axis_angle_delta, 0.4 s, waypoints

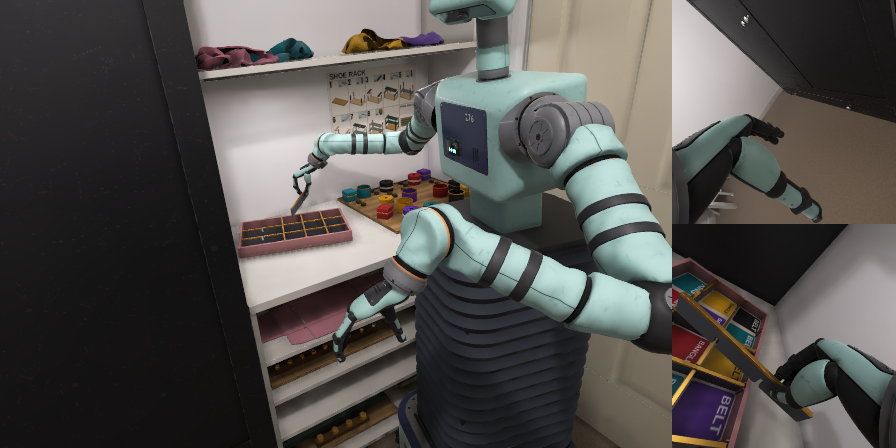R 377 -603 112, 5 1 -100, 91 -42 4, 0, tips 13 33 104, 18 45 105, 3 45 105. L 417 309 163, 0 0 -100, -100 0 0, 81, tips 13 10 103, 18 -89 104, 3 -90 105. Base. Camera 554 799 590, -18 -90 -40, -97 24 -9

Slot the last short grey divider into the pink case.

right position: 15.1 4.9 -1.6; rotation: 0.05 -0.09 1.00 21.1; thumb: 0.1 1.1 -0.4; index: -0.1 -0.8 -0.3; middle: 0.0 -0.4 -0.2
left position: 0.0 0.0 0.0
base: 0.0 0.0 0.0
